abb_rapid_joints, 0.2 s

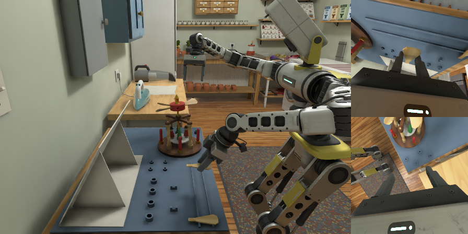R joints 97 54 -70 83 -75 101 -41, 492 -274 298, 9 33 -94, 97 -26 0, 83. L joints 102 65 -117 111 -109 44 -131, 502 263 100, 50 -20 -84, 14 98 -15, 30. Torso joints 368. Base. Camera 601 1005 562, -1 -94 -35, -100 1 0
T_ROB_R: MoveAbsJ [96.6,54.2,-70.3,82.7,-74.7,100.9,-41.2], vmax, fine, tool0;
T_ROB_R: g_MoveTo 83.0;
T_ROB_L: MoveAbsJ [101.8,65.3,-117.2,111.2,-109.1,43.9,-131.2], vmax, fine, tool0;
T_ROB_L: g_MoveTo 30.4;
Set_torso [368.2];
Set_base [0.0,0.0,0.0];

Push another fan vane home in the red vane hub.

T_ROB_R: MoveAbsJ [96.6,54.3,-70.4,82.8,-74.7,100.7,-41.2], vmax, fine, tool0;
T_ROB_L: MoveAbsJ [103.5,60.5,-114.4,112.3,-101.8,45.3,-131.6], vmax, fine, tool0;
T_ROB_L: g_MoveTo 20.8;
Set_base [0.2,0.0,0.0];
